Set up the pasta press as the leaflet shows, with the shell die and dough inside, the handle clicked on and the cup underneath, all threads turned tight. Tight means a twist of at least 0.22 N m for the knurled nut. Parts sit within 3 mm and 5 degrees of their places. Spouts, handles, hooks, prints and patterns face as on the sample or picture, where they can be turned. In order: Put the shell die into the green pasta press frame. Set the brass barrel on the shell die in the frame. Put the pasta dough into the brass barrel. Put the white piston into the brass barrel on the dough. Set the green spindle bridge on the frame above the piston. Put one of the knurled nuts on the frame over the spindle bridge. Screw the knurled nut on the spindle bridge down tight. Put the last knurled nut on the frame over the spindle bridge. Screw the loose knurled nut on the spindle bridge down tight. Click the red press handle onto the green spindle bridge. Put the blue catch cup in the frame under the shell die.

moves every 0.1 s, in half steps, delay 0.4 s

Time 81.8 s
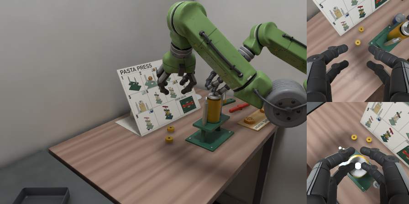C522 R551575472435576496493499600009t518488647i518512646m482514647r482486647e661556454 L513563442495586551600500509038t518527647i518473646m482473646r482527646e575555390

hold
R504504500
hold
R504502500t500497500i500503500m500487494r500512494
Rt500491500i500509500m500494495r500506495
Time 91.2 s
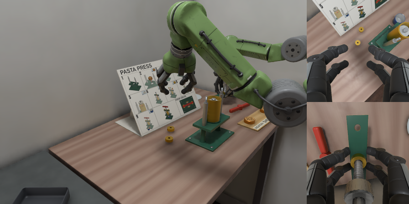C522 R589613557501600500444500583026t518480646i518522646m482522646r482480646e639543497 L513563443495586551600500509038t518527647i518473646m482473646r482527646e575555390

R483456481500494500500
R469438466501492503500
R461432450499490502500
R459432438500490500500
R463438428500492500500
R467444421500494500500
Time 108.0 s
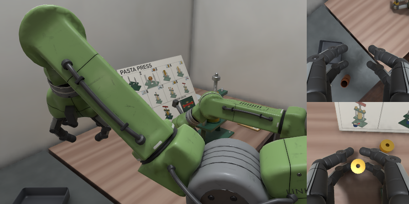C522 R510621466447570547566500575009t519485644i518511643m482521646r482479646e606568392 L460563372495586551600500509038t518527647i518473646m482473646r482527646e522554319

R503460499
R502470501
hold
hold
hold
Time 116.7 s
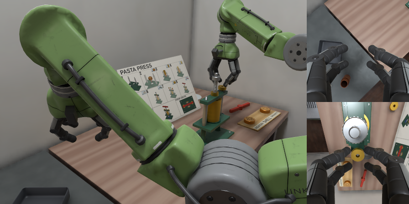C522 R564573483500600500425500567025t519479647i518520647m482521647r482480647e601530419 L460563372495586551600500509038t518527647i518473646m482473646r482527646e522555319

R493498508
R483498513
R472498493
R470500467t500501499
R493500452
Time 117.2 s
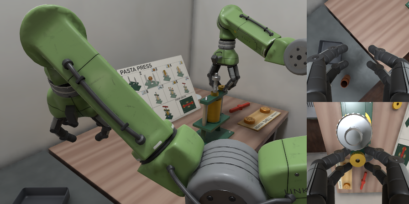C522 R563577484500600500425500567025t519479647i518520647m482521647r482480647e601533418 L460563372495586551600500509038t518527647i518473646m482473646r482527646e522555319

R522498457r500511498
R538498489r500508498
R544500523m500494498r500502499
R552502546m500489497r500499500
R548500553m500487497
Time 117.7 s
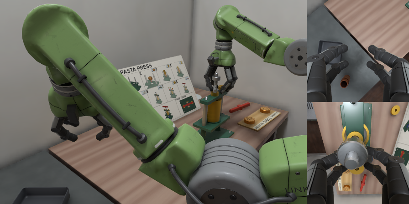C522 R560577479500600500425500567025t519479646i518520647m482522647r482477648e600533417 L460563373495586551600500509038t518527647i518473646m482473646r482527646e522555319

R519500552501500498500i500496499m500496499
R481502538i500489497m500500501
R459498500i500494499m500502501
R452496463i500499500
R447498447t501507499e485508473
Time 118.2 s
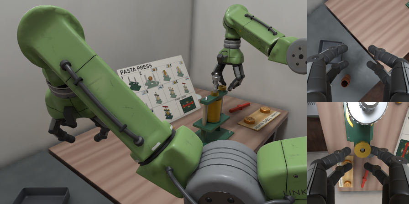C522 R570577487500600500425500566032t519479646i518528648m482519646r482480647e604533419 L460563372495586551600500509038t518527647i518473646m482473646r482527646e522555319

R456498448t501512498e491508472
R491500451t500505498i500498499m500498499r500503499e507510467
R523500460t500501500i500501500m500501500r500509498
R542500491t500498500i500501500m500501500r500507498
R546500524r500501500
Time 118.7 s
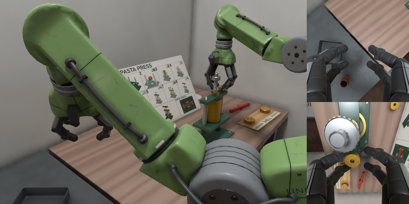C522 R561577484501600501425500566026t518478647i518520647m482520647r482474648e600532420 L461563372495586551600500509038t518527647i518473646m482473646r482527646e522555319

R551500543m500490498
R547500552m500488497
R517500551i500495499m500496499
R480502539i500489498
R460498502m500502501
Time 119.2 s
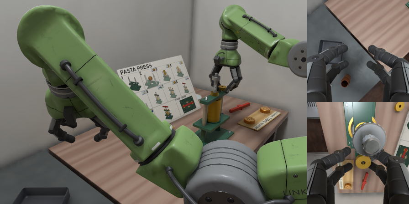C522 R566577482500600501425499566025t519479646i518521646m482526648r482480646e603534415 L460563372495586551600500509038t518527647i518473646m482473646r482527646e522555319

R452498463t500502500i500498500
R448500445t501508499i500501500
R456498448t501512498i500501500
R491498451e506510469
R522500457t500501500r500509498e521514466
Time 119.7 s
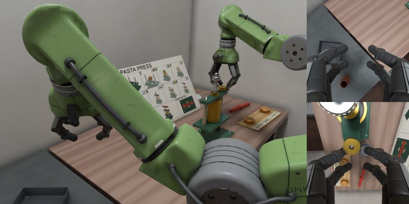C522 R565577489501600500425500566033t518471648i518520646m482520646r482480647e601531423 L461563373495586551600500509038t518527647i518473646m482473646r482527646e522555319

R542500491t500499500r500507498e520508489
R548500525t500498500m500495499r500502499e513500514
R552500546m500490498e509498528
R545500551m500488497e504500537 Le497498501
R517500551m500496499
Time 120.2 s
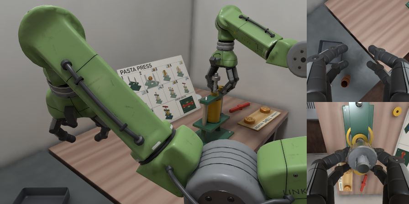C522 R561577478500600501425499566023t519481646i518520646m482527648r482479647e602533414 L459563372495586551600500509038t518527647i518473646m482473646r482527646e521555319

R481500538i500489498m500500499
R461498501i500494499m500502500
R452498463i500498500m500502501r500499501
R447500447t501507499m500501501
R455498449t501512498i500501500
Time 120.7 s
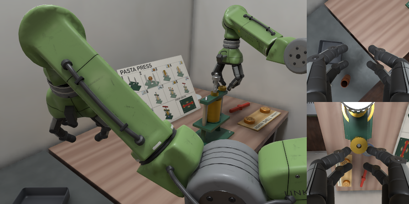C522 R569577490500600500425500566027t519479646i518523647m482519646r482480646e603533421 L460563372495586551600500509038t518527647i518473646m482473646r482527646e522555319

R491498451t500506499
R524500458t500501500r500510498
R542500491t500498500r500508498
R543500522r500502499
R522502531m500490498
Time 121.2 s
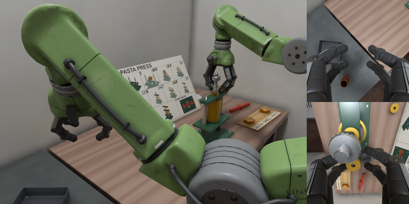C522 R559577481500600501425500566023t519481646i518520647m482521647r482471649e599532419 L460563372495586551600500509038t518527647i518473646m482473646r482527646e522555319

R496500523m500488497
R490500510m500494498
R495498502m500499500
Rm500502500
Rm500502501
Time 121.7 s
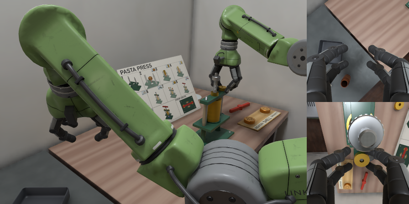C522 R565578483500600500425500566025t519479646i518520646m482522647r482480646e603533416 L460563372495586551600500509038t518527647i518473646m482473646r482527646e522555319

R505498496
R515498490
R525498489
R535498511
R539498536
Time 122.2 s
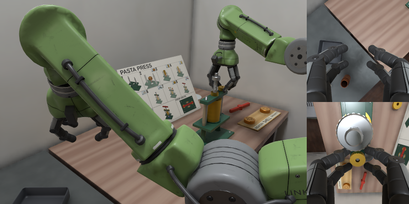C522 R564577483500600500425500566025t519479646i518520646m482520646r482480646e602532418 L460563372495586551600500509038t518527647i518473646m482473646r482527646e522555319

R516500548i500491498
R482502540i500487497
R461500503i500493499
R454498464i500499500
R448498445t500507499
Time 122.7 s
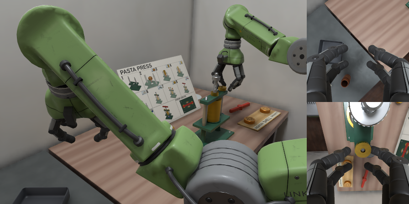C522 R569577487500600500425500566033t519479646i518529648m482521647r482480646e604533419 L459563372495586551600500509038t518527647i518473646m482473646r482527646e522555319

R453498448t500511498
R490498453t500505499
R523500460t500501500r500509499
R542500491t500499500r500507499
R548500525r500502500
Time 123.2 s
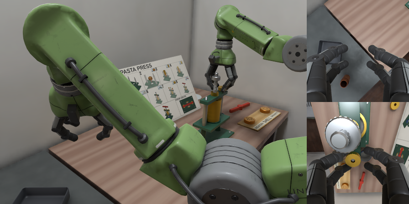C522 R561577484501600501425500566025t518478647i518519646m482521647r482474648e600531420 L461563372495586551600500509038t518527647i518473646m482473646r482527646e522555319

R553502544t500499500i500501500m500489497
R548502550m500488497r500499500
R519500552499502497500m500496499
R482500540i500488498m500500501
R460498502
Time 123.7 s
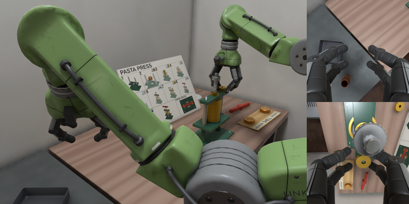C522 R566577481499600501425499566024t518480646i518520646m482526648r482480647e603532415 L460563372495586551600500509038t518527647i518473646m482473646r482527646e522555319

R454498464i500498500m500501500
R447500447t501507499
R455498449t501511498
R490498453t501505499i500501500
R522500457t500501500r500509498
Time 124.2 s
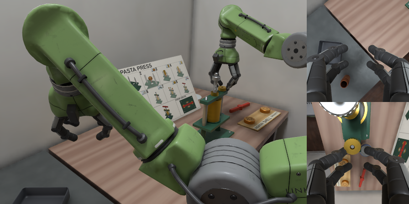C522 R566577489501600499425501566032t517471648i518520646m482520647r482480647e601530423 L461563373495586551600501509038t518527647i518473646m482473646r482527646e522555319

R542498491t500498500r500507498
R543500522498498499500t500496500i500502500m500497499r500500499
R522502531498488499500t500497500m500491498r500498500
R496500523500470500500m500490498
R490498510500438500500m500496499
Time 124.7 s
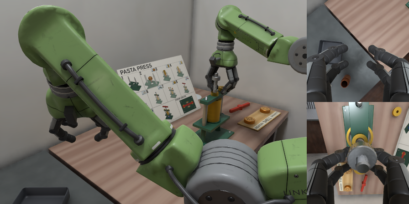C522 R561577478500600501425499566023t519481647i518520646m482529648r482479647e602531414 L459563372495586551600500509038t518527647i518473646m482473646r482527646e521555319

R495498504500418500500m500499500
R503498515502442501500m500501500
R508498527502478501500
R509498521
hold
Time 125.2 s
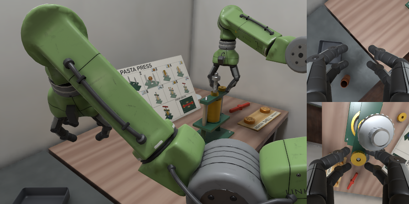C522 R564577484500600500407500537028t519478647i518522647m482521646r482478646e602531418 L460563372495586551600500509038t518527647i518473646m482473646r482527646e522555319

hold
Rt500503500m500498500r500502500
Rt500508500m500492500r500508500
Rt500503499i500495499m500496499r500504499
Rt500515493i500474490m500478490r500522490
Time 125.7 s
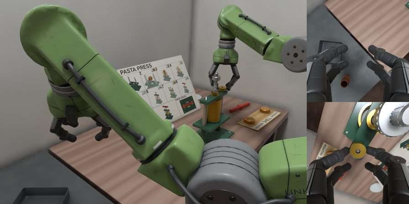C522 R565577488500600500402500520029t519478647i518523647m482522646r482478646e601532422 L460563372495586551600500509038t518527647i518473646m482473646r482527646e522555319

Rt500528485i500457476m500464478r500536478
Rt500534480i500451467m500460472r500540472
R501498498500504500500i500453468m500470479r500530479
R504498498500516500500t500536479i500451467m500468478r500532478
R506498497500530500500
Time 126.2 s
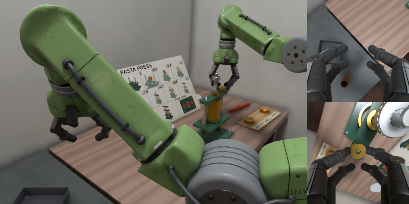C522 R565577488500600500402500520023t519481646i518521646m482508641r482492641e601532422 L460563372495586551600500509038t518527647i518473646m482473646r482527646e522555319

R506498497500536500500
R506498497500538500500
R507498495500538500500
R506498497500536500500
R505498496500528500500
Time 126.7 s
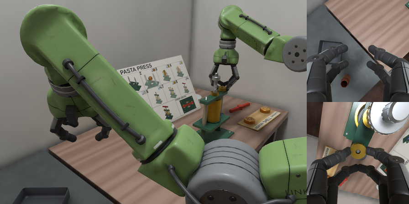C522 R566578488500600500406500535022t519482646i518520646m482505641r482495641e601532421 L460563372495586551600500509038t518527647i518473646m482473646r482527646e522555319

R504498498500518500500
R501498498500508500500
R501498498
hold
hold
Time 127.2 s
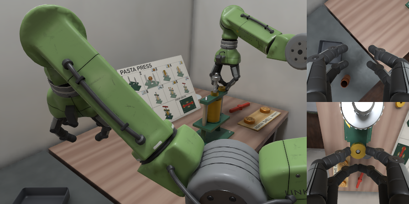C522 R567578487500600500421500561022t519482646i518520646m482505641r482495641e603530420 L460563372495586551600500509038t518527647i518473646m482473646r482527646e522555319

R504498498500516500500
R505498496500532500500e501500498
R506498494500538500500
R506498494500538500500e501502498
R506498494500538500500e501504498
R504498493500536500500e501508498 Le497498501
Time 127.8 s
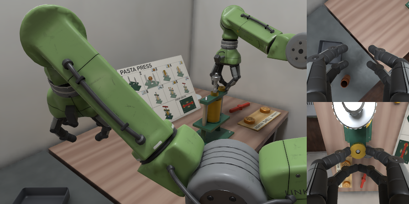C522 R567578487500600500428500569022t519482646i518520646m482505641r482495641e603529420 L460563372495586551600500509038t518527647i518473646m482473646r482527646e522555319

R503498495500526500500e500504500
R504498498500516500500
R504498498500510500500
hold
hold
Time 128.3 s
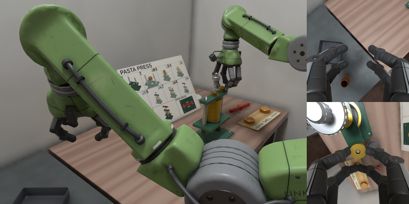C522 R568578485500600500455500589022t518482646i518520646m482505641r482495641e603530418 L460563372495586551600500509038t518527647i518473646m482473646r482527646e521555319

hold
hold
R504498498500510500500
R504498498500520500500
R503498495500524500500
R503498495500524500500
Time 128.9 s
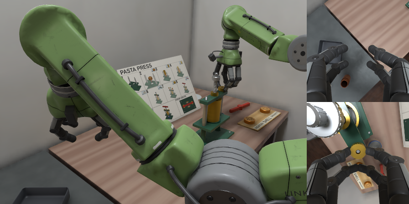C522 R568578485500600500460500592022t518482646i518520646m482505641r482495641e604530418 L460563372495586551600500509038t518527647i518473646m482473646r482527646e522555319

R504498498499522502500
R504498498499518502500
Re497516501
Re496520502
hold
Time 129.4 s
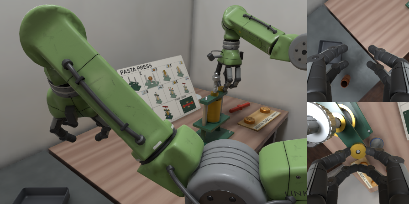C522 R568578484500600500475500597022t518482646i518520646m482505641r482495641e604529417 L460563372495586551600500509038t518527647i518473646m482473646r482527646e522555319

hold
Rt501528486i499460478m500475484r500525484
Rt500510496i500485495m500490495r500510495
Rt500499500i500500501m500500501r500500501
Rt500499500i500501500m500501500r500499500
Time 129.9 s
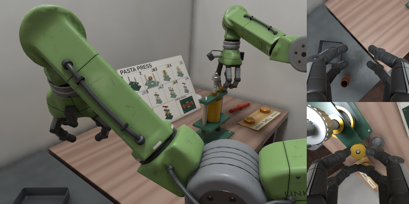C522 R568578484500600500480500598022t517481646i518520646m482505641r482495641e604531418 L460563372495586551600500509038t518527647i518473646m482473646r482527646e522555319

Rt500499500i500501500m500501500r500499500
Rt500499499i500501499m500501499r500499499
Rt500497499i500503499m500503499r500497499
Rt501497500
Rm500503500r500497500
Rt501500500i500500501m500510503r500490503
Rt500500501m500512504r500488504
Rm500511504r500489504
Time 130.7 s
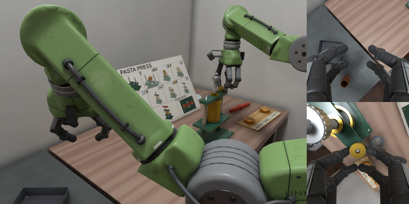C522 R568577484500600500481500598031t517477645i518524646m482508641r482491641e604531418 L460563372495586551600500509038t518527647i518473646m482473646r482527646e522555319

Rt500500501m500507503r500493503
hold
Rm500502501r500498501
R501494498
R502478497m500501500r500499500
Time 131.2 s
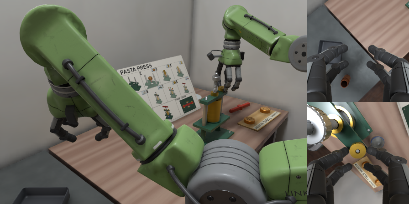C522 R568577484500600500481500598033t518476647i518524647m482521645r482479645e604531418 L460563372495586551600500509038t518527647i518473646m482473646r482527646e522555319

R501458498t500498500i500502500m500503500r500497500
R496436500502504501500t500497500i500503500m500504500r500496500
R487420499502508504500
R471424502502516508500
R454436504503524511500
R444450505506530515500
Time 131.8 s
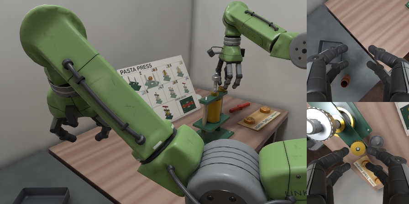C522 R568573484500600500481500598033t518476647i518525647m482524647r482476647e604528418 L460563372495586551600500509038t518527647i518473646m482473646r482527646e522555319

R440462505505532516500
R436486498505532516500
R433508492506530517500
R431536484507530516500
R430558477506528515500
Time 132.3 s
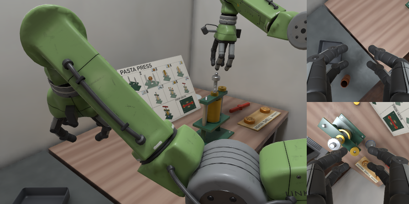C522 R558555486492600504499496600038t518473647i518527647m482527647r482473647e601516420 L460563372495586551600500509038t518527647i518473646m482473646r482527646e522555319

R430568474506526515500
R429570476506526515500
R434572483505528516500
R439576493505530516500
R449578508506532517500
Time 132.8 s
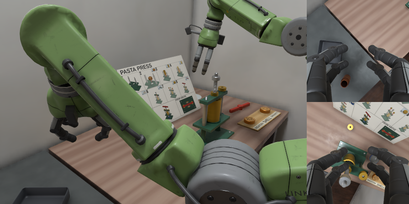C522 R539560484480597513529494596038t518473647i518527647m482527647r482473647e596521417 L460563372495586551600500509038t518527647i518473646m482473646r482527646e522555319

R460576518506532517500
R466578524507530516500
R468580523507528516500
R477586517505522512500
R487590511504514509500
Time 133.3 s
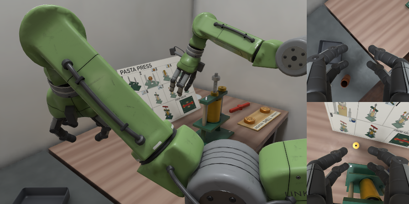C522 R520580482472593523555496583038t518473647i518527647m482527647r482472647e592533412 L460563372495586551600500509038t518527647i518473646m482473646r482527646e522555319

R497574505
R504552500
R504524500
hold
hold
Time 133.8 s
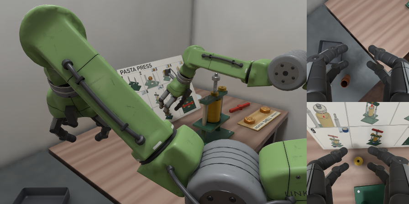C522 R512603487468589534573500568038t518473647i518527647m482527647r482472647e588542413 L460563372495586551600500509038t518527647i518473646m482473646r482527646e522555319

hold
R504518498e495492504
R504536498
R503538499
R503536499
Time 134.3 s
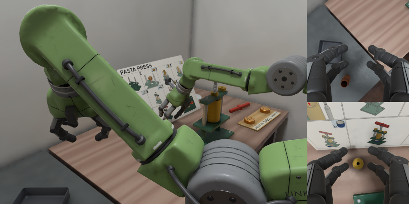C522 R512610488468588534573500568038t518473647i518527647m482527647r482472647e588545413 L460563372495586551600500509038t518527647i518473646m482473646r482527646e522555319

R501528498
R501522498
R504512498
hold
R503498499
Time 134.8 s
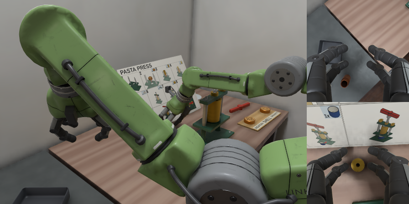C522 R512619488468588534573500568038t518473647i518527647m482527647r482472647e587546414 L460563372495586551600500509038t518527647i518473646m482473646r482527646e522554319

hold
Rt500503500i500497500m500497500r500503500
Rt500506500i500494500m500495500r500505500
Rm500495500r500505500
Rt500506500i500494500m500495500r500505500
Rm500495500r500505500
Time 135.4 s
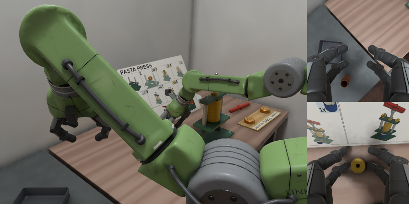C522 R512621488468588534573500568038t518473647i518527647m482527647r482473647e587547414 L460563372495586551600500509038t518527647i518473646m482473646r482527646e522554319

Rt500504498i500494498m500494498r500506498
Rt500506498i500490497m500490497r500510497
R501490498t501500500i500499500m500497500r500503500
R501480498i500503501m500497500r500503500
R503466499t500497501
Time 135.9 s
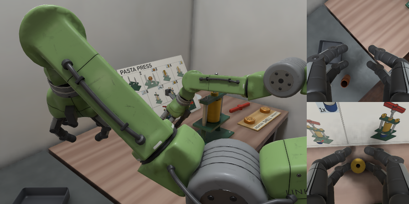C522 R512621488468588534573500568022t518481647i518520647m482521647r482479647e587547414 L460563372495586551600500509038t518527647i518473646m482473646r482527646e522554319

R503456499m500496499r500505499
R500454500m500495499
R501462498r500505499
R501478498m500494499r500506499
hold
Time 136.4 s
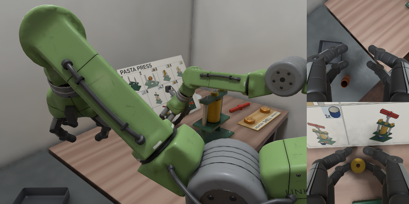C522 R512616488468588535573500568020t519482646i518518646m482521647r482479647e588546414 L460563372495586551600500509038t518527647i518473646m482473646r482527646e522554319

R502498501m500493498
Rr500507498
hold
Rm500492497
Rr500508497
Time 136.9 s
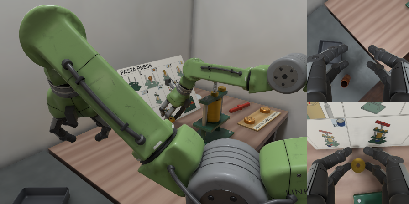C522 R512610487468588534573500568021t518482646i518519646m482521648r482479648e588543413 L460563372495586551600500509038t518527647i518473646m482473646r482527646e522554319

R503496499m500492497
Rm500491497
Rr500509497
hold
Rm500490497
R503486499r500510497e496484502
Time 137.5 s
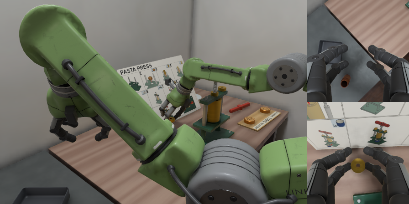C522 R512610488468588534573500568021t518482646i518519646m482520647r482480647e588543413 L460563372495586551600500509038t518527647i518473646m482473646r482527646e522554319

R503466499e497478501
R501444498r500510496e500480500
R502426497m500489496
R503424499r500511496
R503440499m500488496
R503460499
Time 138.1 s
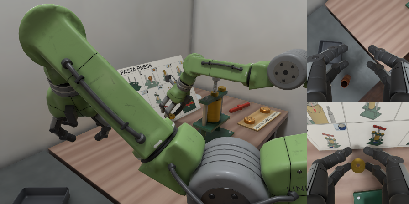C522 R512605488468588535573500568021t518482646i518519646m482520647r482480647e588541413 L460563372495586551600500509038t518527647i518473646m482473646r482527646e522554319

R501482498
Rm500488496r500512496
Rm500487496
hold
R503498499r500513496
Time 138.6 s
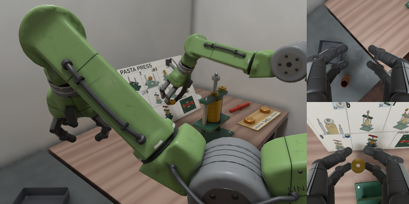C522 R513590488468588535573500568021t518482646i518519646m482520647r482480647e589535412 L460563372495586551600500509038t518527647i518473646m482473646r482527646e522554319

B500499500
Rm500486496 B500497500
Rr500514496 B499495500
B499493500
B499492500
Rm500485495r500515496 B499491500
B499491500
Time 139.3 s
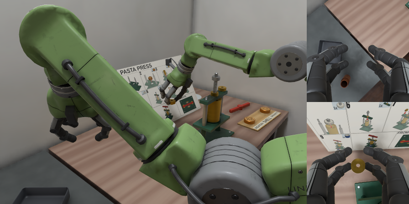C522 R513590488468588535573500568021t518482646i518519646m482520647r482480647e589535413 L460563372495586551600500509038t518527647i518473646m482473646r482527646e523554319

B499491500
Rr500515495 B499490500
B499490500
Rm500484494r500516494 B499490500
B499491500
